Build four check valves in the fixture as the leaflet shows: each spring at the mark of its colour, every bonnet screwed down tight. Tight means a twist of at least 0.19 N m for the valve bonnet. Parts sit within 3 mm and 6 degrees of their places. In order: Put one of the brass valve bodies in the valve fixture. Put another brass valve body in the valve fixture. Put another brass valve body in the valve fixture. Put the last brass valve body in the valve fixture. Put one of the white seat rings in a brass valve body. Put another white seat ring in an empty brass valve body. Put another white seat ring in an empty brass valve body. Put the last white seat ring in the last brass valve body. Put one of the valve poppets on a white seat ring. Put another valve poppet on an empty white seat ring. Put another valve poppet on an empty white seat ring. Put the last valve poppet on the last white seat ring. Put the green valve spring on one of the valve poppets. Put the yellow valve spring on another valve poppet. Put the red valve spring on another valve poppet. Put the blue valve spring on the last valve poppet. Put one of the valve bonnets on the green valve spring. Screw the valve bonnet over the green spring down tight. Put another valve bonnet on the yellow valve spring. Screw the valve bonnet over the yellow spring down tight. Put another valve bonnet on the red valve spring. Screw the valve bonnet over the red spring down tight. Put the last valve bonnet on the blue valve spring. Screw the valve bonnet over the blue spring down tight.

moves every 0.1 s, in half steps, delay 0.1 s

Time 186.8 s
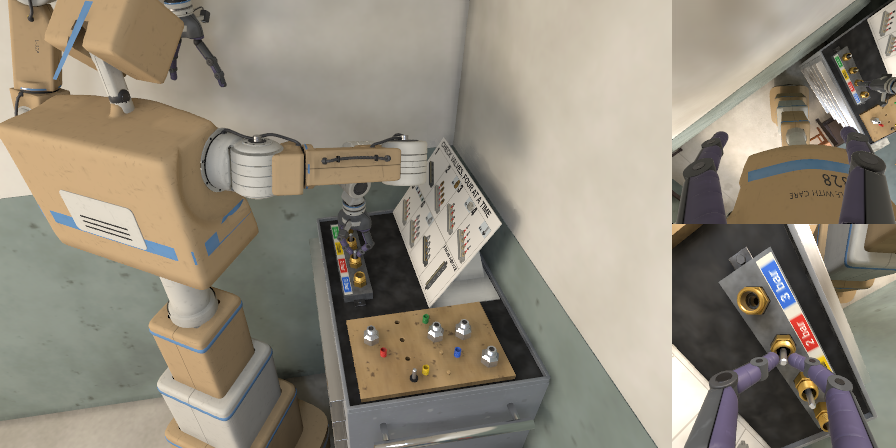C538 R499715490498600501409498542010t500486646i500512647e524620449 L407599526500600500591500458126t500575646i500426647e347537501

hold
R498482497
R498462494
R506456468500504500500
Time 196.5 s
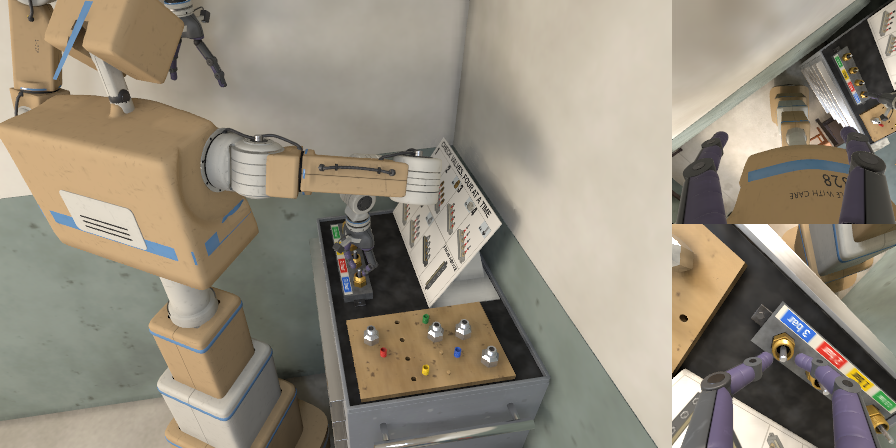C538 R501712471499600501428499570026t500479646i500521646e527618432 L407599526500600500591500458126t500575646i500426647e347536501

R555472449499474498500
R573484433499466498500
R576492428500464500500
R576498428500464500500
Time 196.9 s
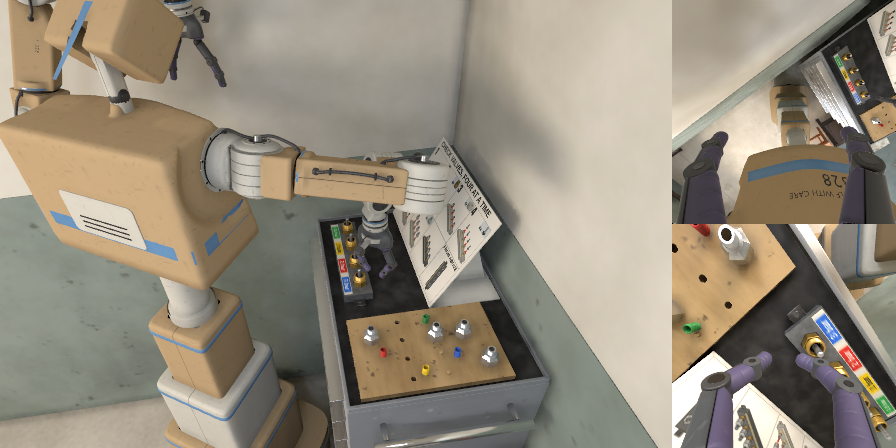C538 R513707461499600500416499555027t500478646i500522647e527613418 L407599526500600500591500458126t500575646i500426647e347536501

R575500429500464497500
R576506431500464497500
R573512433499466498500
R566520438499468498500
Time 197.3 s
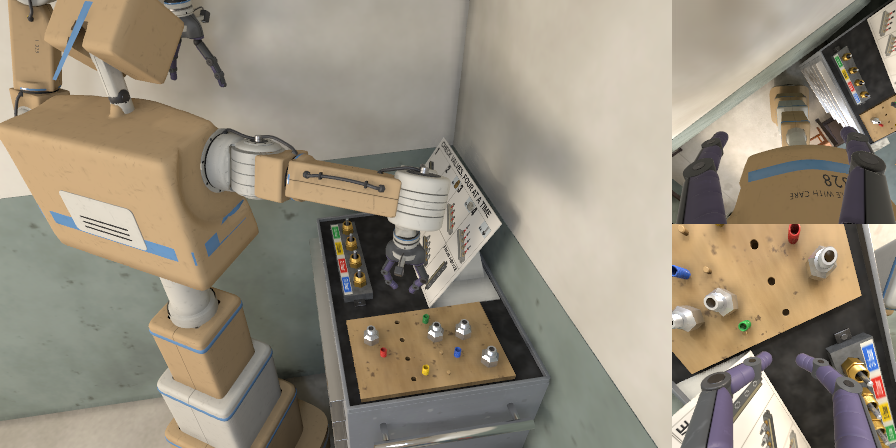C538 R530709447499600500405499532027t500478646i500522647e524609403 L407599526500600500591500458126t500575646i500426647e347536501

R555526447500472497500
R535530464500484497500
R519530478
R504518492
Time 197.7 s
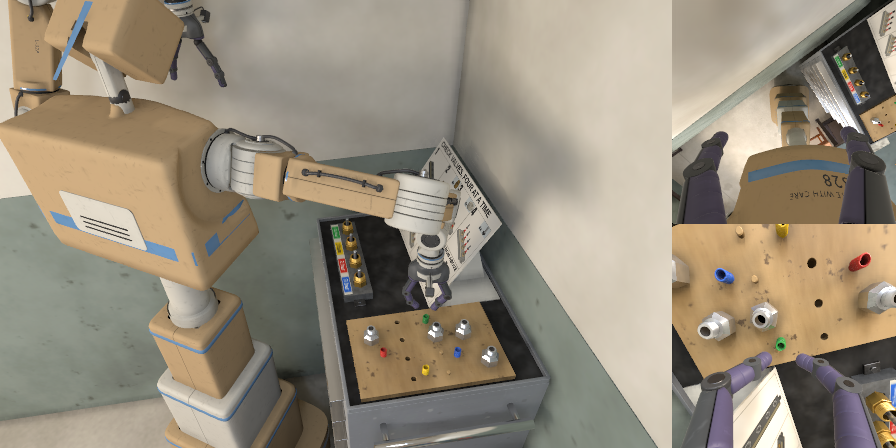C538 R540715437499600500401499517027t500478646i500522647e523608400 L407599526500600500591500458126t500575646i500426647e347537501

hold
hold
hold
R497514500
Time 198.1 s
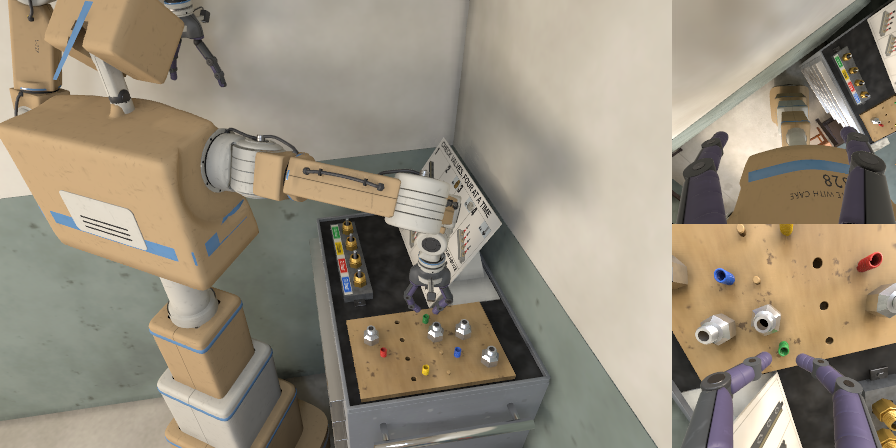C538 R541717437500600500401500517027t500478646i500522647e523609401 L407599527500600500591500458126t500575646i500426647e347536501

R499528498
R497530500
R497520500
R496510498
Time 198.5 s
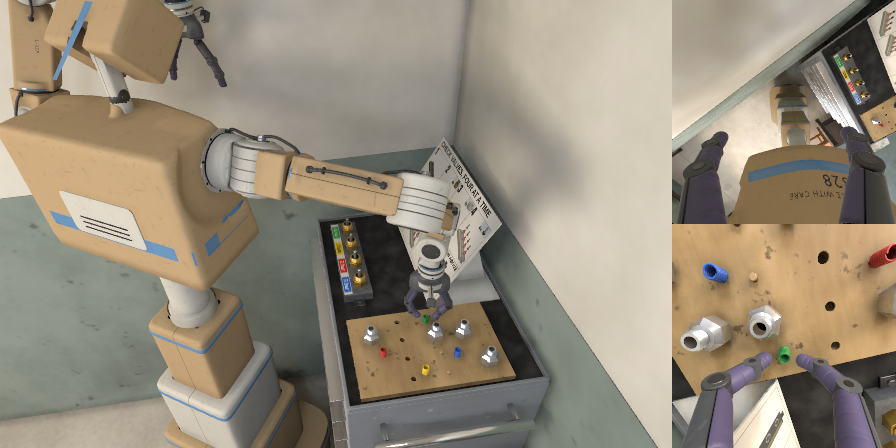C538 R541722437500600500401500517027t500478646i500522647e524611403 L407599526500600500591500458126t500575646i500426647e347537501

hold
hold
Rt500506500i500495500
hold
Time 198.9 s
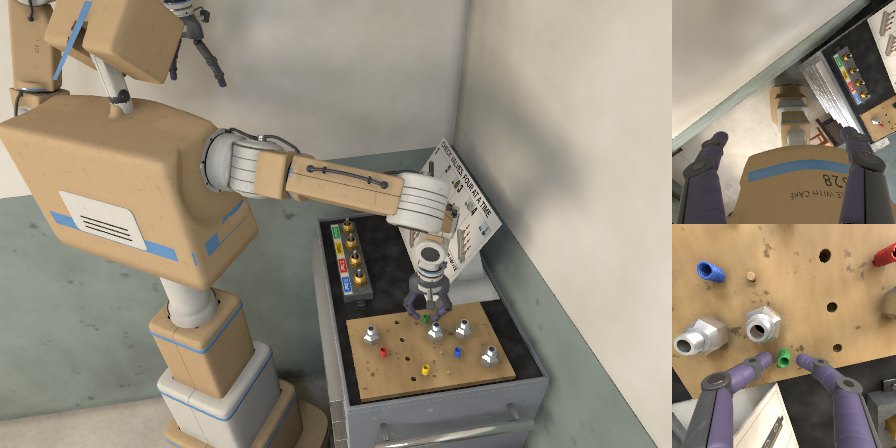C538 R541723437500600500401500517027t500478646i500522647e524612404 L407599526500600500591500458126t500575646i500426647e347536501

Rt500506500
Rt500506500i500495500
Rt500506500i500495500
Rt500506500i500495500
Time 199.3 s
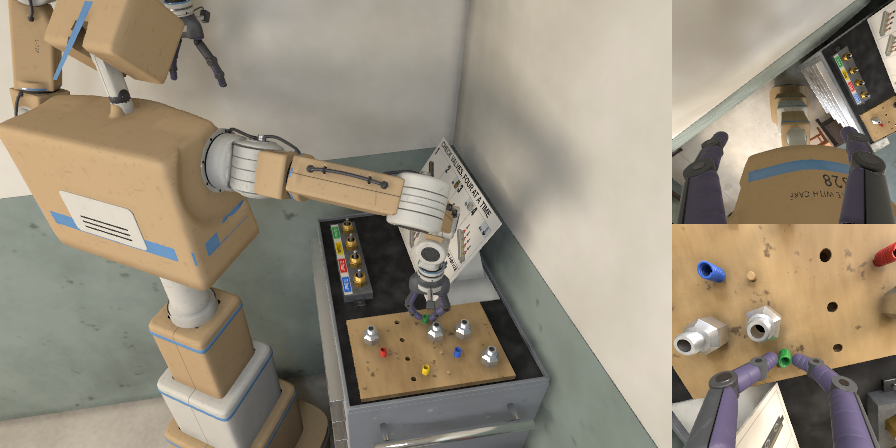C538 R541723437500600500401500517014t500486646i500516647e524612404 L407599526500600500591500458126t500575646i500426647e347536501

R497496500t500502499i500497499
R497494500t500505497i500492496
R497492500t500508496i500487495
R497486500t500509496i500487495
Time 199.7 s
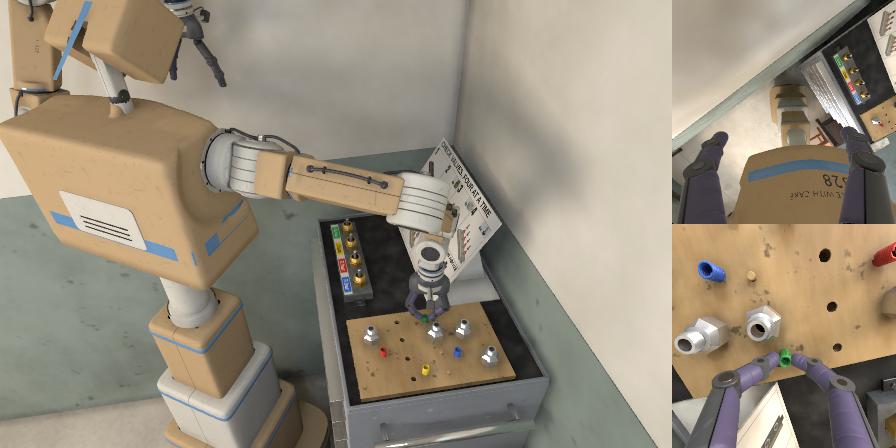C538 R541723437500600500401500517011t500487646i500515646e524612404 L407599526500600500591500458126t500575646i500426647e347536501

R497478500i500487495
R496466498t500509496
R497462500
R497472500
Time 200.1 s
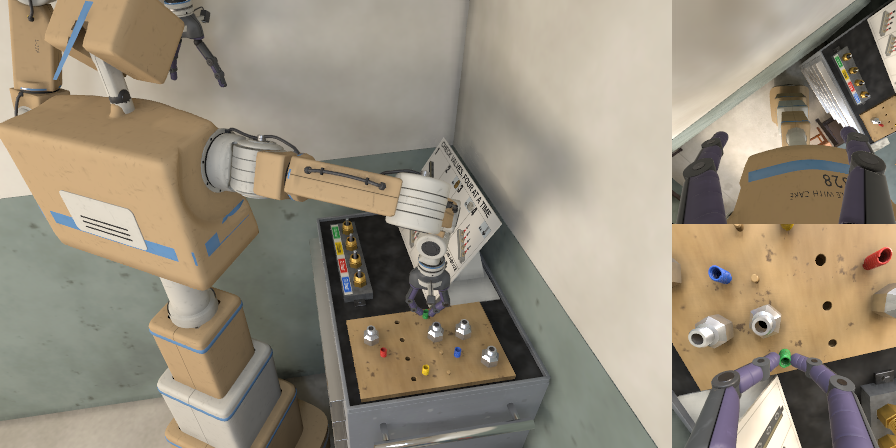C538 R541718437500600500401500517010t500488646i500514646e523610402 L407599526500600500591500458126t500575646i500426647e347536501

hold
hold
hold
R492480506
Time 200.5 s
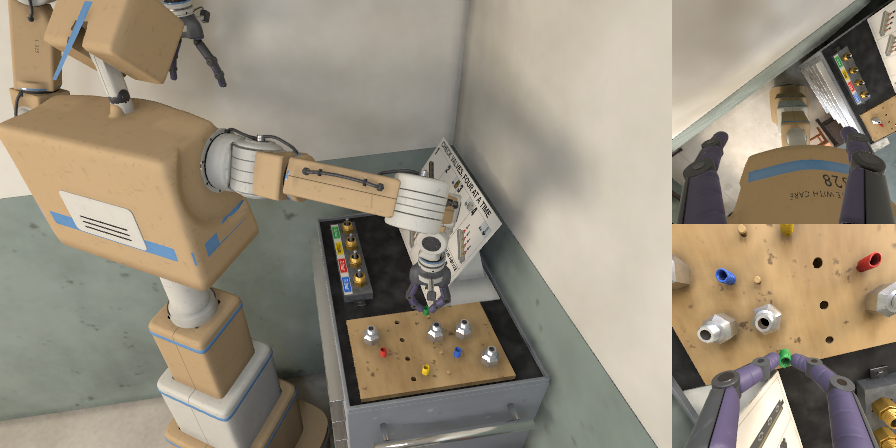C538 R541716437500600500401500517010t500488646i500514646e523609401 L407599526500600500591500458126t500575646i500426647e347537501

R486462518
R473454545
R461456569
R454464586
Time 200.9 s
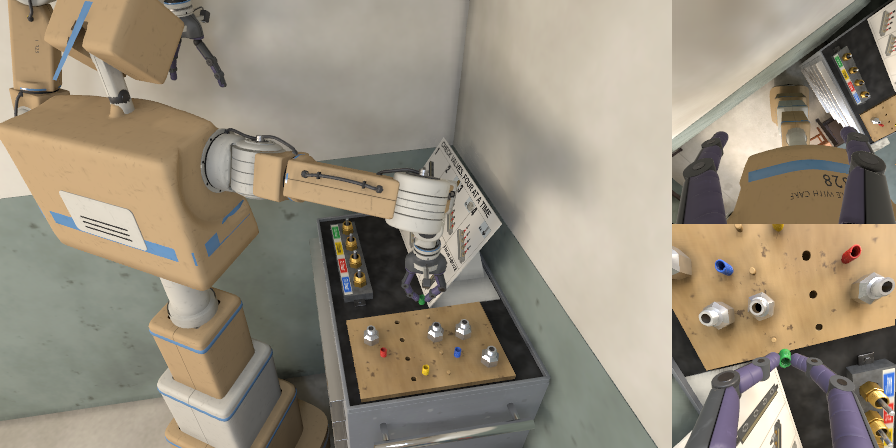C538 R537709443500600500401500517010t500488646i500514646e523608400 L407599526500600500591500458126t500575646i500426647e347536501

R452474593
R449482593
R448484594
R449486593
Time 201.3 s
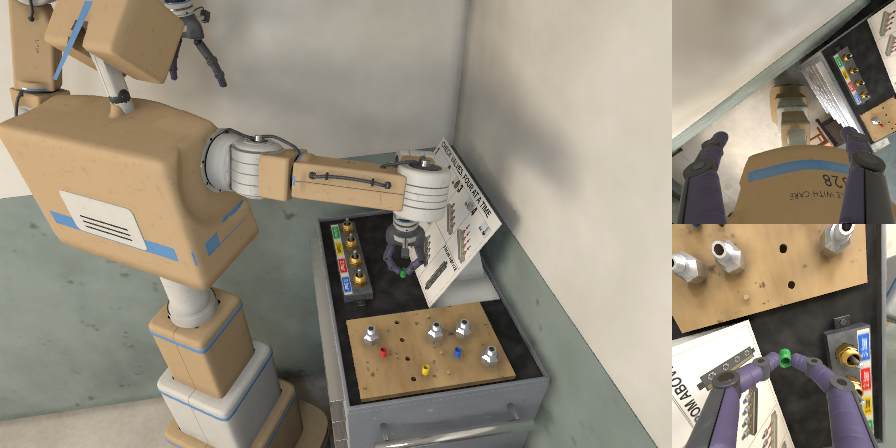C538 R528705462500600500401500517010t500488646i500514646e527611412 L407599527500600500591500458126t500575646i500426647e347537501

R449488593e507512597
R449492593e501502599
R449492593501500502500e496488605
R449494593e489480606
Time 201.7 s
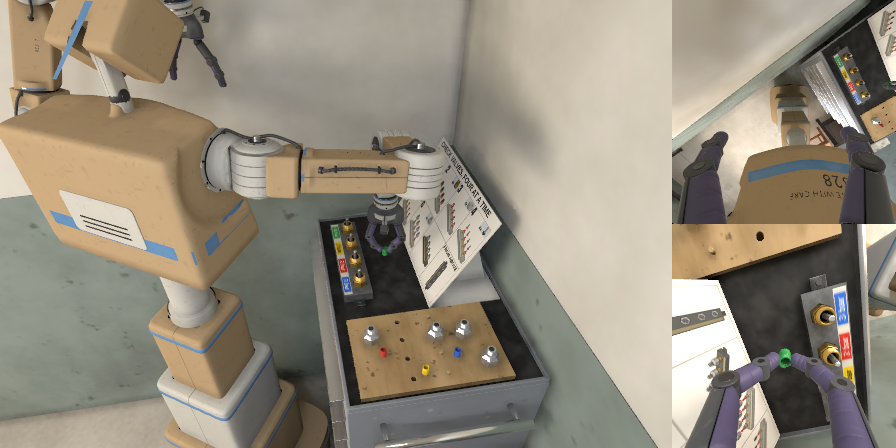C538 R518703481500600500401500517010t500488646i500514646e528614432 L407599526500600500591500458126t500575646i500426647e347536501

R450494594
R448494594e470494604
R448496594e463492605
R449498593e455494601
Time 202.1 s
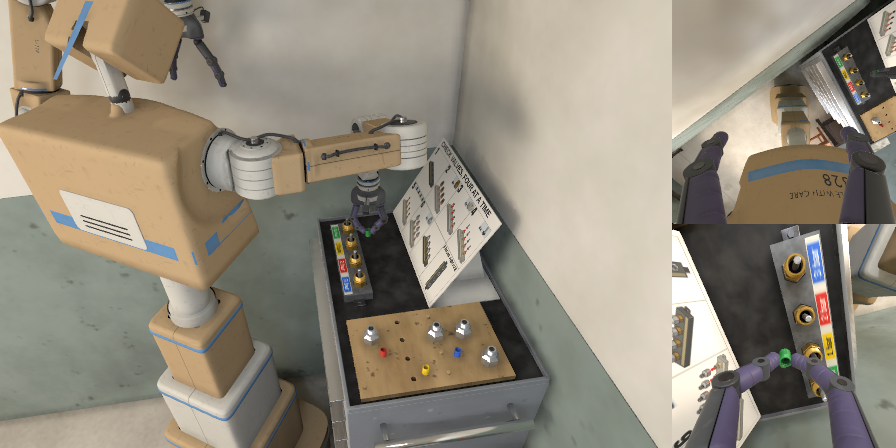C538 R508703501499600500402499517010t500488646i500514646e524611453 L407599526500600500591500458126t500575646i500426647e347536501

R451500589
R452500586
R458506574
R467506557
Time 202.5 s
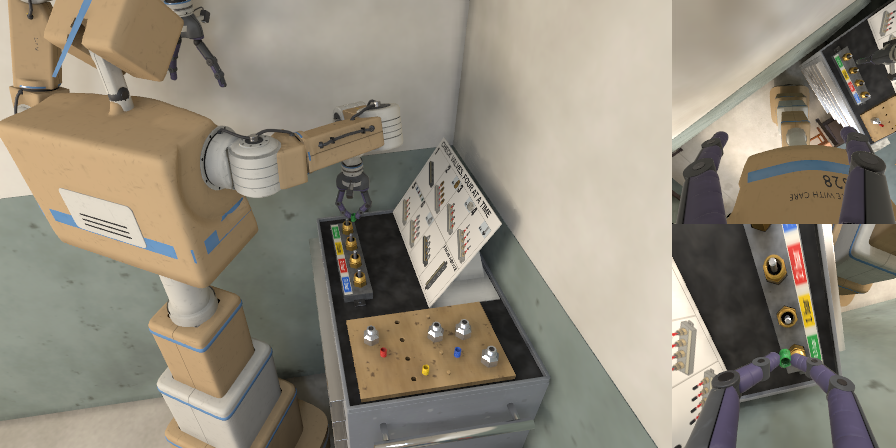C538 R498704519499600500401499517010t500488646i500514646e514611472 L407600527500600500591500458126t500575646i500426647e347536501

R476508538
R487510520
R495510506
hold
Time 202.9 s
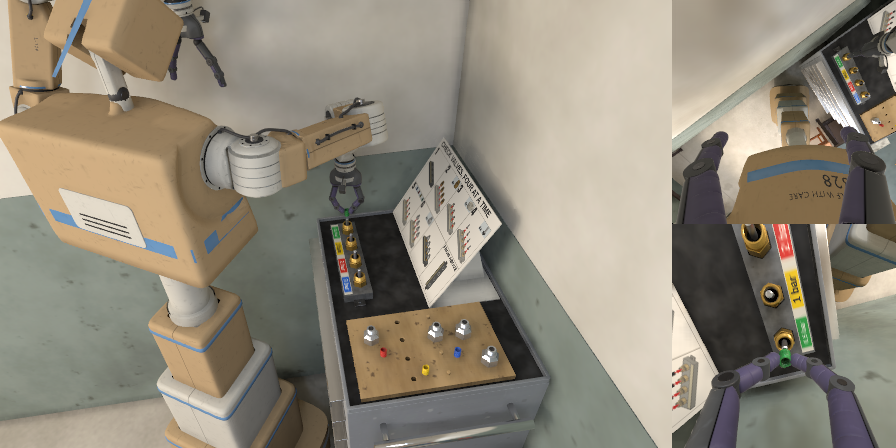C538 R494706527499600500401499517010t500488646i500514646e507613480 L407599526500600500591500458126t500575646i500426647e347536501

hold
R496496498
hold
hold
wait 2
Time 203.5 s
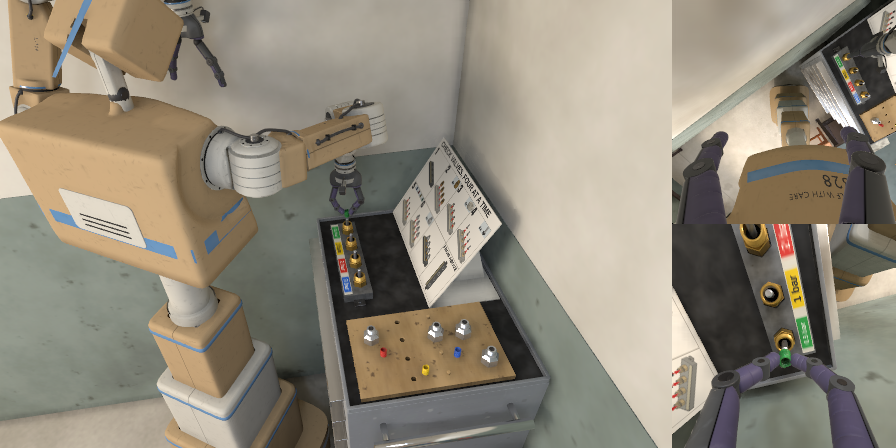C538 R494707527499600500401499517010t500488646i500514646e506614480 L407599527500600500591500458126t500575646i500426647e347536501

R496496495
hold
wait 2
R496502498
R496508498
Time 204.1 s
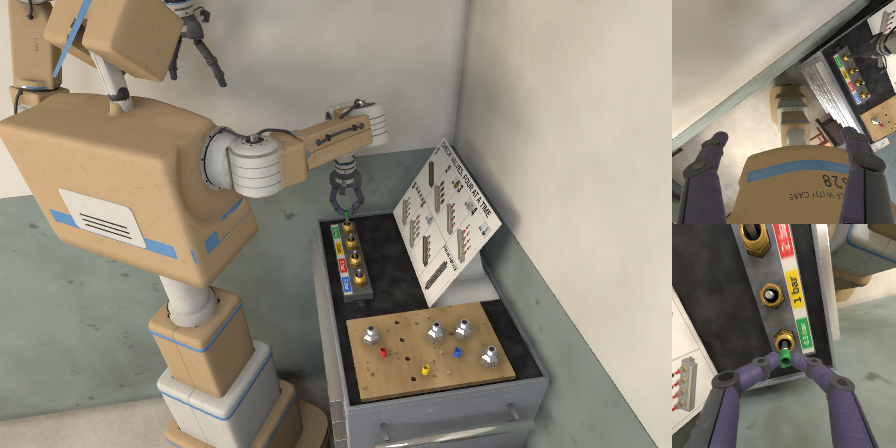C538 R494707526499600500401499517010t500488646i500514646e507614480 L407599526500600500591500458126t500575646i500426647e347536501

R496512498
R497512500
R496518498
R496524498
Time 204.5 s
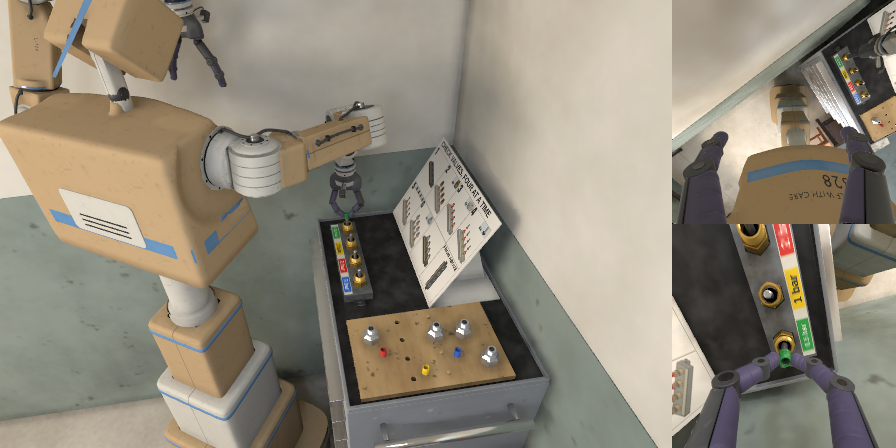C538 R494709527499600500401499517010t500488646i500514646e506615480 L407599526500600500591500458126t500575646i500426647e347536501

R498526497
R496522498t500506498i500490496
R496510498t500502499i500496499
Rt500499500i500501500
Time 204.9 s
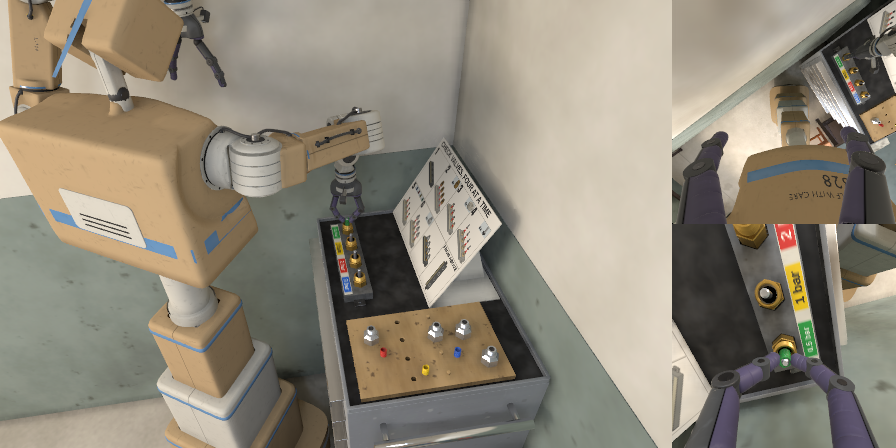C538 R494715526499600500401499517010t500488646i500514646e505619481 L407599526500600500591500458126t500575646i500426647e347536501

Rt500497500i500503500
Rt500495500i500505500
Rt500491500i500508500
Rt500493500i500505500
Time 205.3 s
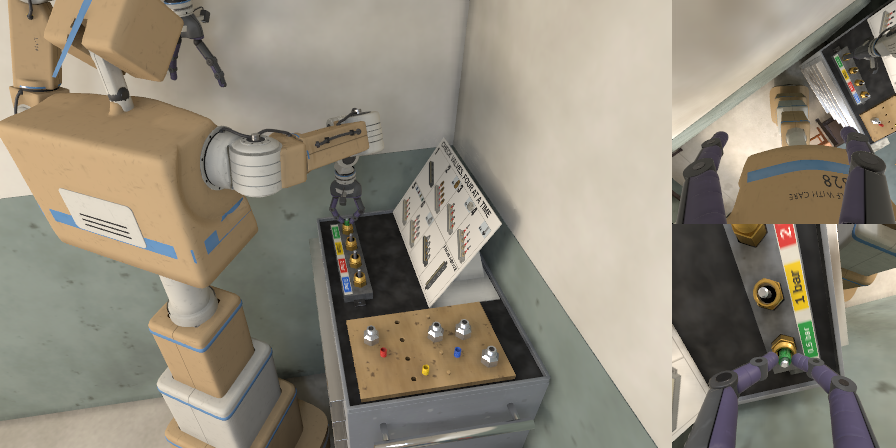C538 R494715527499600500401499517016t500485646i500517646e504619481 L407599526500600500591500458126t500575646i500426647e347536501

hold
R498490497t500499500
R498472497
R500456487
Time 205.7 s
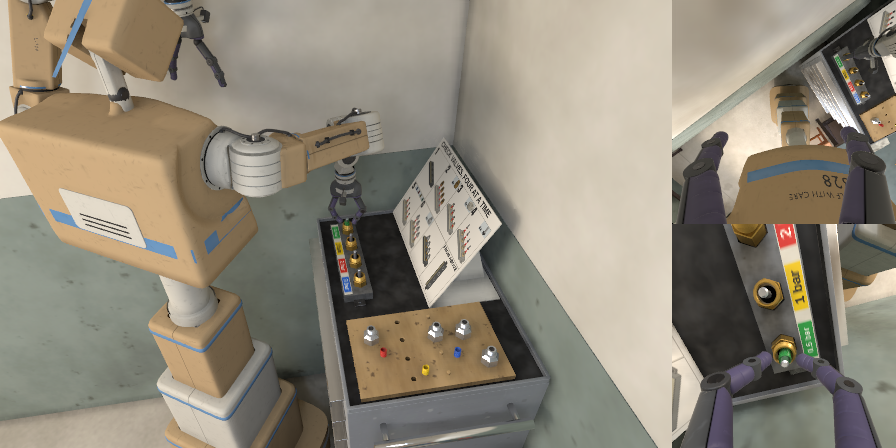C538 R494715527499600500401499517028t500478646i500522646e505619480 L407599527500600500591500458126t500575646i500426647e347536501

R511460452
R524474415
R532484392e566488414
R532490386e557486413
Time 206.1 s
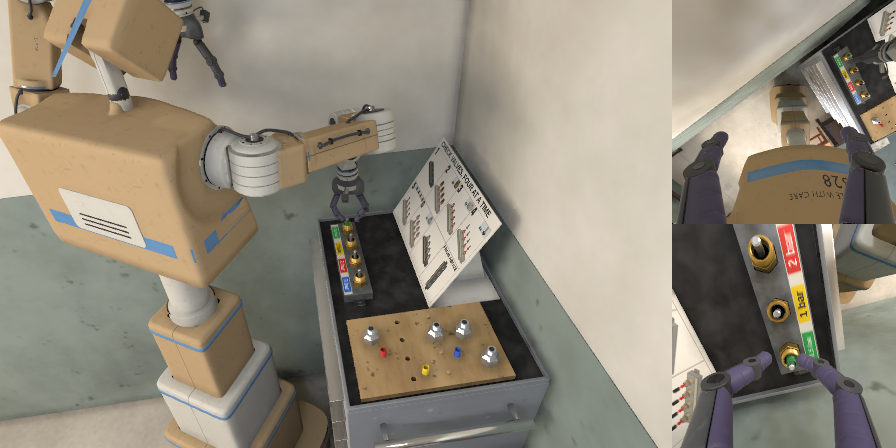C538 R497708518500600501401500517028t500478646i500522646e513615472 L407599527500600500591500458126t500575646i500426647e347536501

R532494386
R532494386
R529496389
R529498389
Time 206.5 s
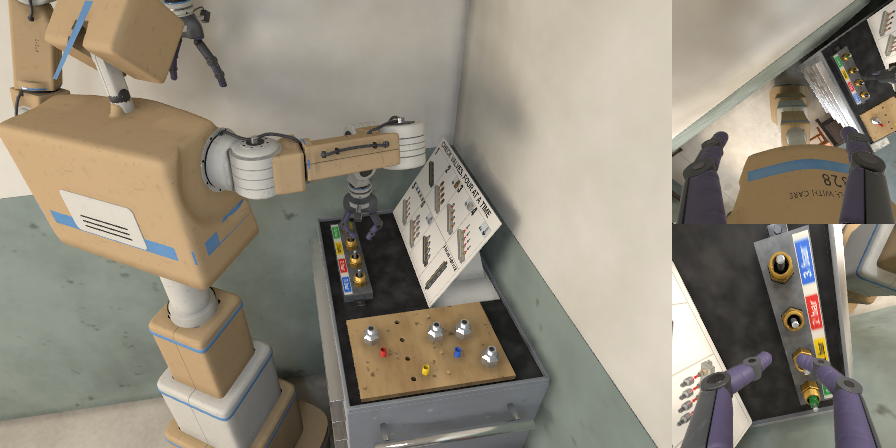C538 R505707495500600501401499517028t500478646i500522646e524612452 L407599526500600500591500458126t500575646i500426647e347536501

R531498387
R532498386
R532498389
R530498390
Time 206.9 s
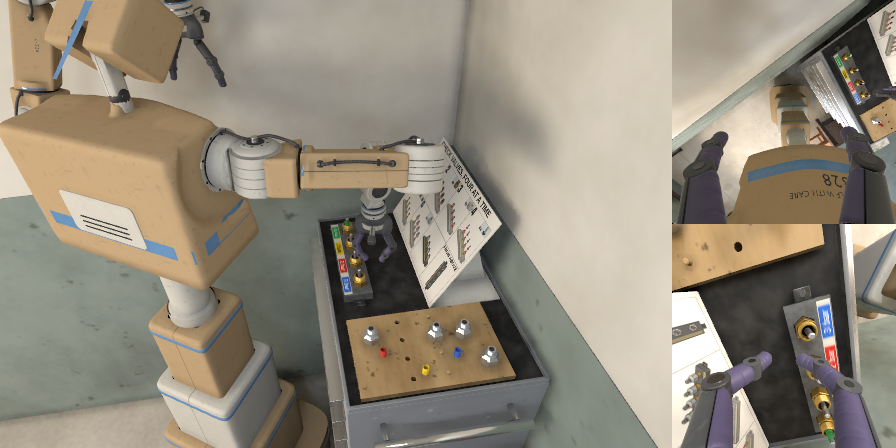C538 R512707472499600501401499517028t500478646i500522646e528611428 L407599526500600500591500458126t500575646i500426647e347536501

R532500389499500498500
R532500389
R531502387
R530502390e452488406
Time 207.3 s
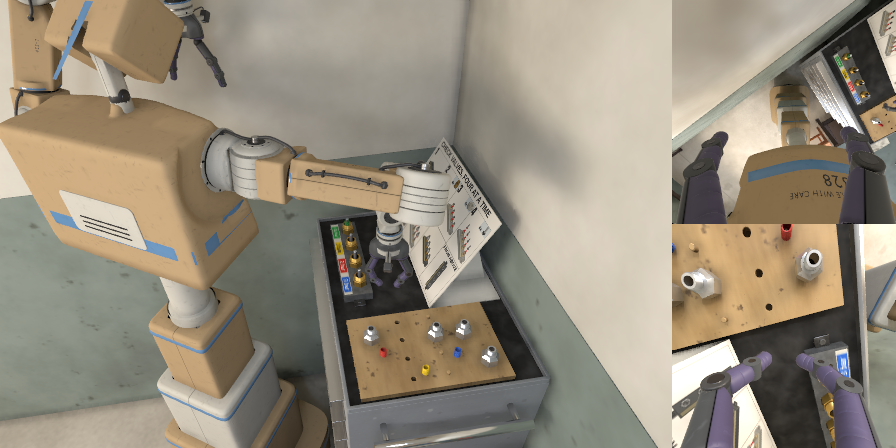C538 R519708449500600501401500517028t500478646i500522646e524609403 L407599526500600500591500458126t500575646i500426647e347536501

R530504390e450490413
R532506389e447488422
R530508390e453488437
R532512389e457488449
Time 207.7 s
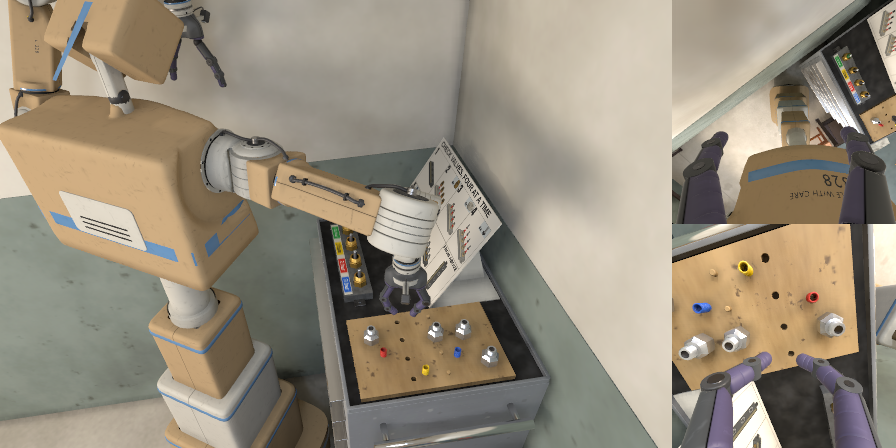C538 R526709427500600501401499517028t500478646i500522646e514607385 L407599526500600500591500458126t500575646i500426647e347537501

R529516399e466492461
R524518412
R518522437
R509524461
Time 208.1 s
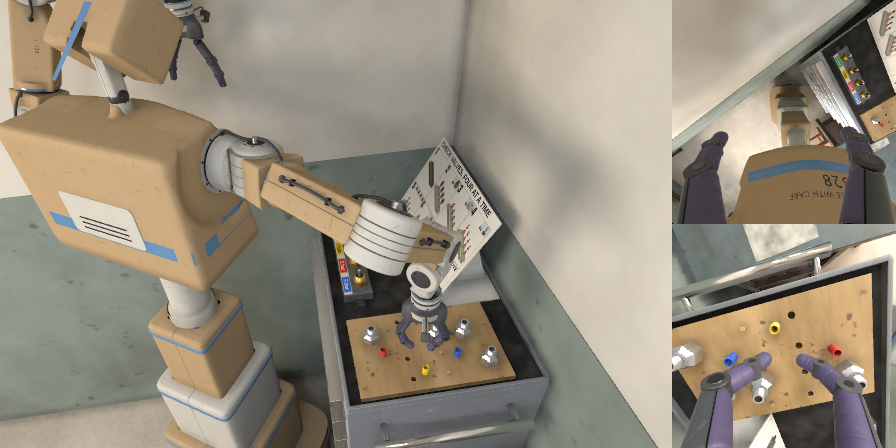C538 R533713406499600501401499517028t500478646i500522646e507605376 L407599526500600500591500458126t500575646i500426647e347537501

R502514483
R499502496499500498500
hold
hold
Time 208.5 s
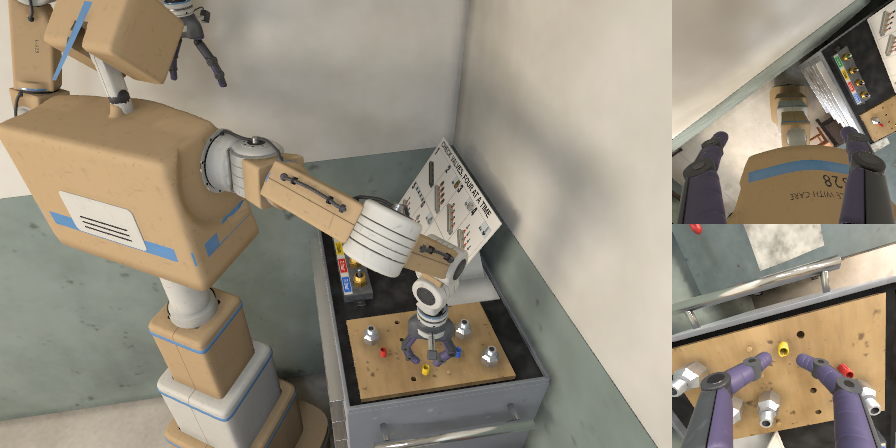C538 R535717401500600500401500517028t500478646i500522646e507605376 L407599526500600500591500458126t500575646i500426647e347537501

hold
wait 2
R498498501
hold
hold
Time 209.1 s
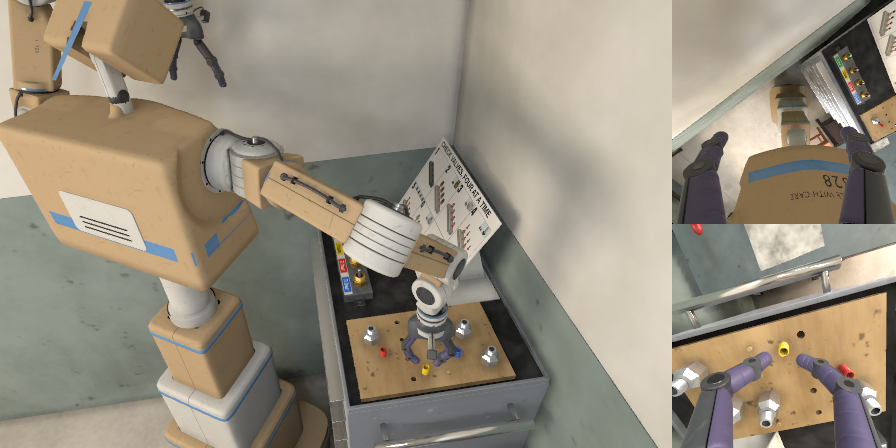C538 R535717401500600500401500517028t500478646i500522646e507605377 L407599526500600500591500458126t500575646i500426647e347537501

R497498500
R496512498
R496526498
R497528500
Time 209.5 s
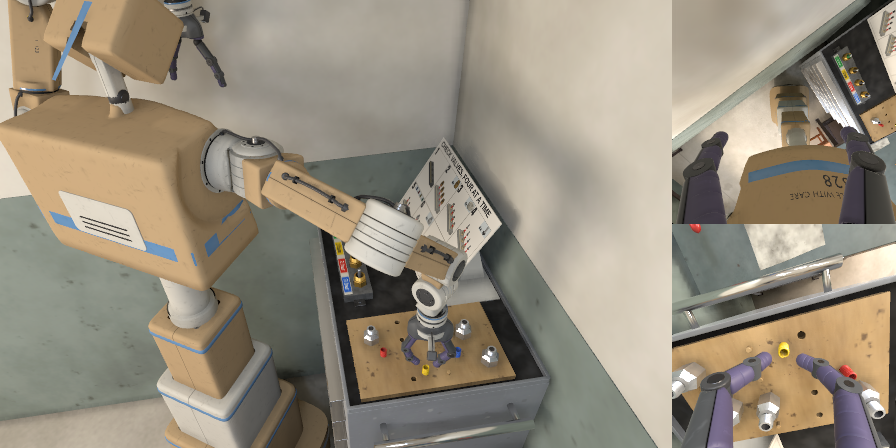C538 R535719401500600500401500517028t500478646i500522646e508606377 L407599526500600500591500458126t500575646i500426647e347537501

R497522500
hold
R496500498
R497496500
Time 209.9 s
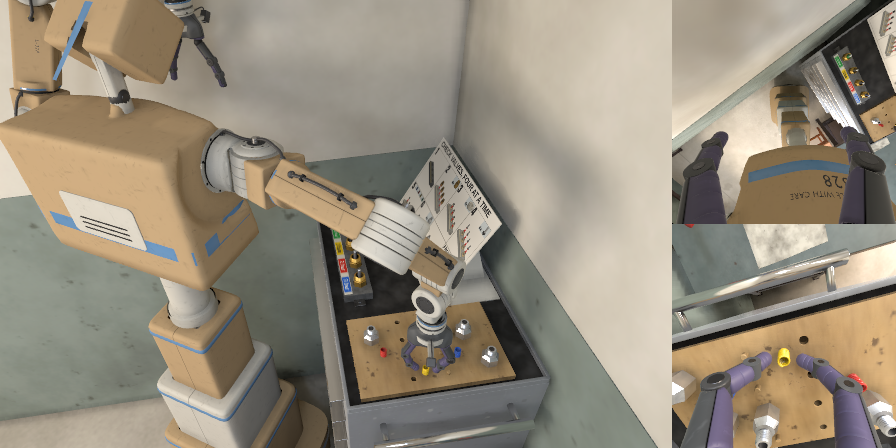C538 R535723401500600500401500517028t500478646i500522646e510608380 L407599526500600500591500458126t500575646i500426647e347537501

Rt500505500i500495500
hold
Rt500505500
Rt500505500i500495500
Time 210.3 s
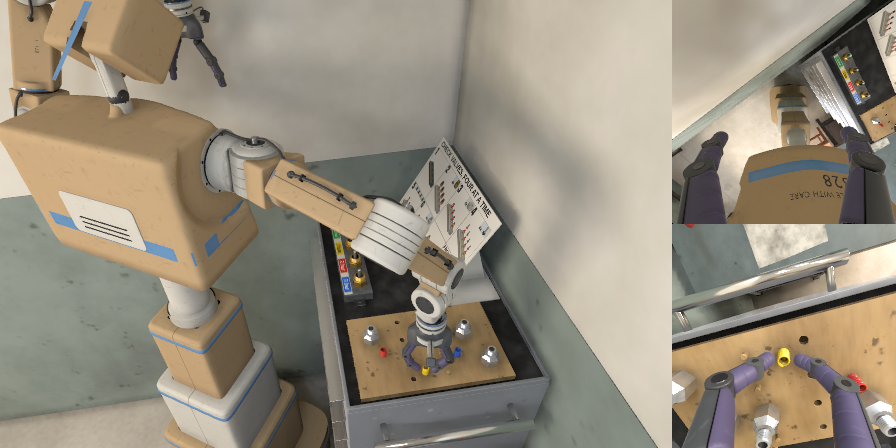C538 R535723401500600500401500517020t500482646i500518647e510608380 L407599526500600500591500458126t500575646i500426647e347537501

Rt500505500i500495500
Rt500505500i500495500
Rt500503500i500495500
Rt500503498i500496498
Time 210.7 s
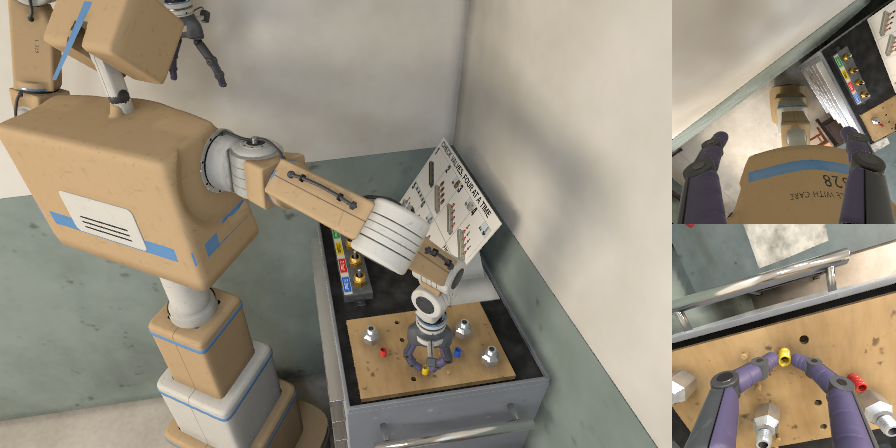C538 R535723401500600500401500517012t500486646i500515647e510608380 L407599526500600500591500458126t500575646i500426647e347537501

Rt500506497i500491496
Rt500509496i500487494
hold
R497496500
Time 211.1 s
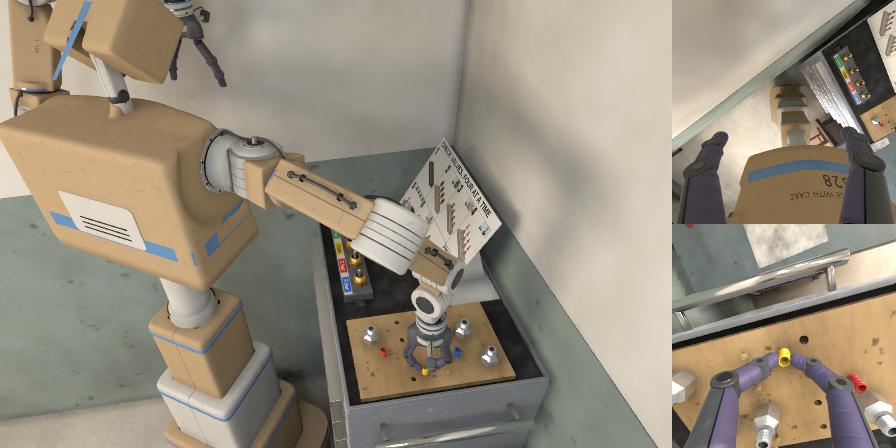C538 R535723401500600500401500517010t500487646i500514646e510608380 L407599526500600500591500458126t500575646i500426647e347537501

R497492500
R497484500
R496476498
R496468498
